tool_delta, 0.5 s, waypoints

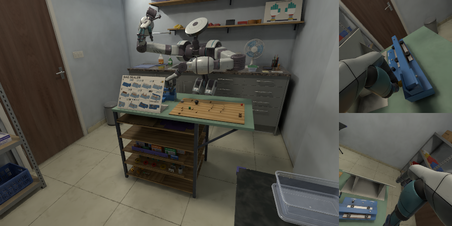R -212 25 1713, 1 100 0, -61 1 -79, 119, tips 21 -14 152, 30 130 154, 6 130 155. L -6 464 1549, -3 100 -1, 98 3 -22, 0, tips 19 -52 152, 25 -64 155, 8 -54 81. Base. Camera 1395, -2 41 91, 100 4 0

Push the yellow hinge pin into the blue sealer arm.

R500500500t500500500 L493499500500500500501t503495498i502508498m500497494 B500500500
